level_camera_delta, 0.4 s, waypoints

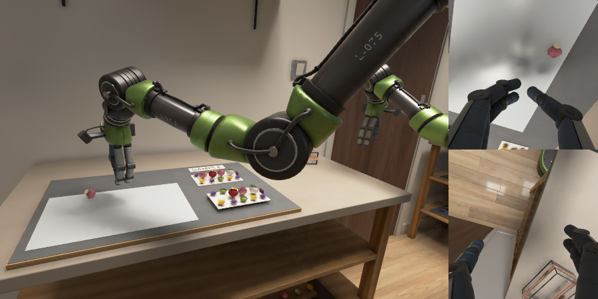R 556 214 953, 0 100 -1, -70 0 -71, 123, tips 0 -71 145, 12 70 146, -12 70 146. L -251 260 616, 1 100 1, -64 0 77, 10, tips 0 15 146, 12 -12 147, -12 -13 147. Base. Camera 337, 1 28 96, 100 -4 0

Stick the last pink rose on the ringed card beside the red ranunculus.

R500500500500500500501t500500500i500501500m500501500 L430504523500500501522t500511500i500488500m500489499 B500500500
